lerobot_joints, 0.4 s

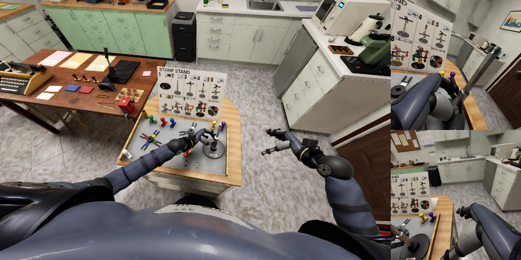R joints -23 37 14 130 50 -53 46, 425 -262 211, 21 63 -75, 95 -31 0, 96, tips 15 -12 123, 21 106 124, 4 106 125, -13 107 122, -28 104 102. L joints 10 25 -48 101 29 -22 65, 455 -46 109, 0 -87 -50, -100 0 0, 15, tips 15 -32 124, 24 -62 125, 6 -62 124, -10 -43 56, -22 -42 51. Torso joints 878. Base. Head 8 57. Camera 119 9 716, 54 8 -84, 14 -99 0
{"right_j1.pos": -23.0, "right_j2.pos": 37.4, "right_j3.pos": 13.7, "right_j4.pos": 130.2, "right_j5.pos": 50.0, "right_j6.pos": -53.5, "right_j7.pos": 45.8, "right_grip.pos": 100, "right_thumb_x.pos": 15.0, "right_thumb_y.pos": -12.1, "right_thumb_z.pos": 123.1, "right_index_x.pos": 21.1, "right_index_y.pos": 105.7, "right_index_z.pos": 124.2, "right_middle_x.pos": 4.0, "right_middle_y.pos": 106.3, "right_middle_z.pos": 125.3, "right_ring_x.pos": -12.5, "right_ring_y.pos": 106.7, "right_ring_z.pos": 121.6, "right_little_x.pos": -28.2, "right_little_y.pos": 104.4, "right_little_z.pos": 102.2, "left_j1.pos": 9.9, "left_j2.pos": 25.3, "left_j3.pos": -47.5, "left_j4.pos": 100.6, "left_j5.pos": 29.2, "left_j6.pos": -22.1, "left_j7.pos": 65.5, "left_grip.pos": 16, "left_thumb_x.pos": 15.2, "left_thumb_y.pos": -31.9, "left_thumb_z.pos": 123.7, "left_index_x.pos": 23.7, "left_index_y.pos": -62.2, "left_index_z.pos": 125.4, "left_middle_x.pos": 6.0, "left_middle_y.pos": -61.6, "left_middle_z.pos": 124.4, "left_ring_x.pos": -10.0, "left_ring_y.pos": -42.6, "left_ring_z.pos": 55.8, "left_little_x.pos": -22.1, "left_little_y.pos": -42.1, "left_little_z.pos": 50.9, "t1.pos": 878.5, "forward.pos": 0.0, "left.pos": 0.0, "turn_left.pos": 0.0, "pan.pos": 8.0, "tilt.pos": 57.2}

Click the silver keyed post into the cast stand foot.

{"right_j1.pos": -23.0, "right_j2.pos": 37.4, "right_j3.pos": 13.7, "right_j4.pos": 130.2, "right_j5.pos": 50.0, "right_j6.pos": -53.5, "right_j7.pos": 45.8, "right_grip.pos": 100, "right_thumb_x.pos": 14.9, "right_thumb_y.pos": -12.0, "right_thumb_z.pos": 123.1, "right_index_x.pos": 21.1, "right_index_y.pos": 105.6, "right_index_z.pos": 124.3, "right_middle_x.pos": 3.9, "right_middle_y.pos": 106.3, "right_middle_z.pos": 125.3, "right_ring_x.pos": -12.6, "right_ring_y.pos": 106.7, "right_ring_z.pos": 121.6, "right_little_x.pos": -28.2, "right_little_y.pos": 104.3, "right_little_z.pos": 102.2, "left_j1.pos": 10.0, "left_j2.pos": 25.1, "left_j3.pos": -48.2, "left_j4.pos": 98.8, "left_j5.pos": 29.6, "left_j6.pos": -20.5, "left_j7.pos": 64.9, "left_grip.pos": 1, "left_thumb_x.pos": 19.4, "left_thumb_y.pos": -57.8, "left_thumb_z.pos": 112.9, "left_index_x.pos": 21.0, "left_index_y.pos": -47.2, "left_index_z.pos": 120.1, "left_middle_x.pos": 6.0, "left_middle_y.pos": -50.1, "left_middle_z.pos": 119.0, "left_ring_x.pos": -10.4, "left_ring_y.pos": -42.0, "left_ring_z.pos": 55.9, "left_little_x.pos": -21.8, "left_little_y.pos": -42.2, "left_little_z.pos": 50.9, "t1.pos": 878.5, "forward.pos": 0.0, "left.pos": 0.0, "turn_left.pos": 0.0, "pan.pos": 8.0, "tilt.pos": 57.2}
